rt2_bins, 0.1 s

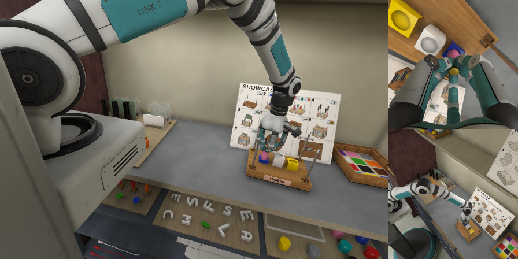R 537 -437 101, -1 2 -100, 33 95 1, 12, tips 0 -12 147, 13 -4 146, 9 13 147, -9 13 147, -13 -4 147. Base. Camera -138 -282 486, 87 20 -46, 25 -97 6

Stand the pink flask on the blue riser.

0 128 128 127 129 128 128 255 128 128 128 128 128 128 128 128 128 128 128 128 128 128 128 128 128 128
